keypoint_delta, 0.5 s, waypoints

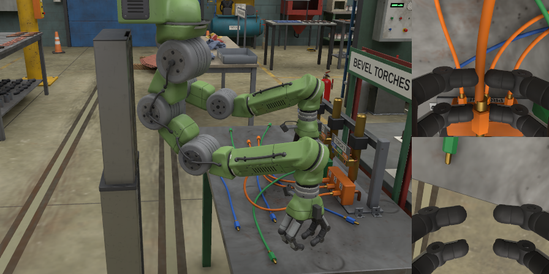R 261 651 918, 2 100 -4, 90 0 44, 22, tips 18 -19 131, 18 19 130, -18 19 131, -18 -19 131. L 345 577 1304, 3 100 1, -10 -1 100, 3, tips 18 10 129, 18 -9 129, -18 -12 128, -18 14 129. Base. Camera 738, 0 36 93, 100 -1 0

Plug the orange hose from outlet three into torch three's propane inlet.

R500500500497500497505500501t501500500i500500500m500500500r500500499 L555501473502500494501499503t500486490i500522483m500521487r500478485 B500500500
